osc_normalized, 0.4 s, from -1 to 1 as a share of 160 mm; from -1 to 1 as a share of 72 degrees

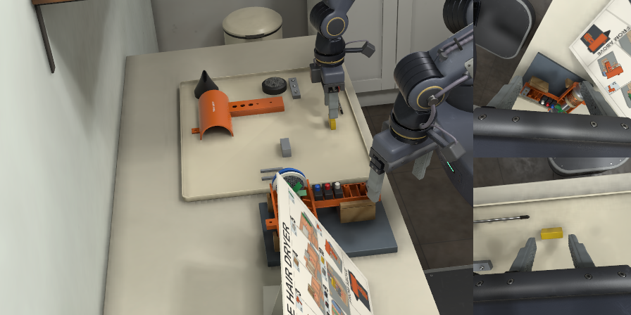R 373 -232 818, 0 0 -100, 0 100 0, 49. L 344 277 977, 9 -18 -98, 88 47 0, 90. Base. Camera 617 1322 1810, -1 -81 -58, -99 7 -9

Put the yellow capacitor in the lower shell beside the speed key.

[-0.003, 0.000, -0.142, -0.001, 0.001, -0.007, 0.11, 0.000, 0.000, 0.000, 0.000, 0.000, 0.000, -0.63, 0.000, 0.000, 0.000]
